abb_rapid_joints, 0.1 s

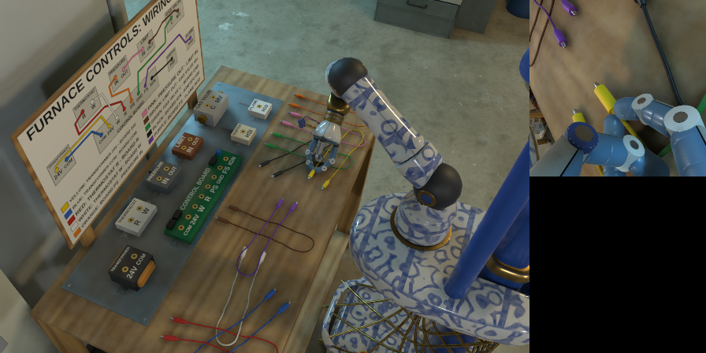R joints 16 58 -37 102 60 89 6, 403 -129 855, 3 77 -64, -4 -64 -77, 13, tips 0 28 102, 8 1 143, -8 1 143. Torso joints 538. Base. Camera 126 877 2071, 26 -58 -77, -91 -41 1
MoveAbsJ [16.2,57.7,-36.7,102.1,59.8,89.1,5.9], vmax, fine, tool0;
g_MoveTo 13.4;
Set_thumb [0.0,28.0,101.7];
Set_index [8.0,0.8,143.5];
Set_middle [-8.1,0.7,143.5];
Set_torso [538.1];
Set_base [0.0,0.0,0.0];

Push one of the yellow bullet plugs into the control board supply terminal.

g_MoveTo 0.0;
Set_thumb [0.0,28.3,102.2];
Set_index [-4.3,1.8,137.2];
Set_middle [5.7,0.1,136.0];
Set_base [0.1,-0.1,0.0];
